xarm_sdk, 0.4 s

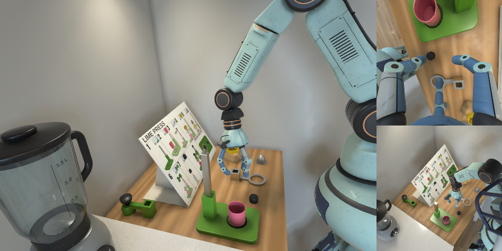R 345 34 954, -14 23 -96, 68 -68 -27, 59, tips 0 -38 146, 33 19 146, -33 19 146. Base. Camera 245 676 1402, 36 -85 -38, -93 -34 -11
arm.set_servo_cartesian([345.3, 34.1, 954.2, -164.4, -3.5, 44.1])
arm.set_gripper_position(356)
arm.move_thumb(0.0, -37.8, 146.4)
arm.move_index(32.5, 18.7, 146.2)
arm.move_middle(-32.7, 19.0, 146.2)
base.move(0.0, 0.0, 0.0)

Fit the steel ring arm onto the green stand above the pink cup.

arm.set_servo_cartesian([359.8, -32.1, 948.1, -159.8, 8.2, 3.1])
arm.set_gripper_position(364)
arm.move_thumb(0.0, -38.3, 146.5)
arm.move_index(33.2, 19.2, 146.3)
arm.move_middle(-33.5, 19.3, 146.3)
base.move(-0.2, 0.0, 0.0)
